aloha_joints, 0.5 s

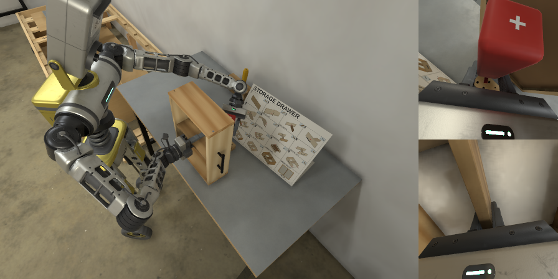R joints 66 34 -116 115 -55 -57 29, 435 21 190, 75 66 0, 0 0 100, 15. L joints 69 22 -71 44 115 -81 -91, 555 89 152, -17 -69 -70, -97 25 -1, 42. Torso joints 478. Base. Camera 521 -593 1001, -5 60 -80, 100 8 0
[1.208, 0.382, -1.242, 0.774, 2.006, -1.413, -1.584, 0.38, 1.156, 0.594, -2.030, 2.005, -0.962, -0.988, 0.514, 0.13, 0.478, 0.000, 0.000, 0.000]

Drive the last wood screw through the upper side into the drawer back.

[1.260, 0.448, -1.224, 0.892, 2.020, -1.448, -1.488, 0.01, 1.156, 0.594, -2.031, 2.006, -0.963, -0.989, 0.513, 0.00, 0.478, 0.000, 0.000, 0.000]
